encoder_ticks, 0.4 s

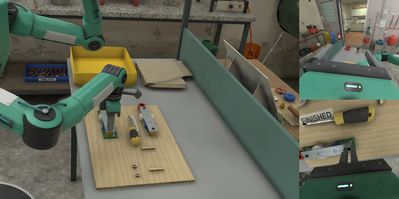R joints 76 13 -83 88 -104 94 54, 583 26 892, 0 -1 -100, 34 -94 1, 10. L joints 68 33 -13 127 -112 77 11, 522 144 1378, 68 -73 -7, -73 -65 -22, 110. Torso joints 616. Camera 788 -1147 1665, -5 88 -48, 99 12 11
2917,2199,1106,3049,867,3113,2660,10,2819,2424,1906,3497,777,2923,2168,110,616

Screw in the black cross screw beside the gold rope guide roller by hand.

2885,2196,1147,3050,836,3145,3231,0,2819,2424,1905,3498,777,2923,2168,110,616
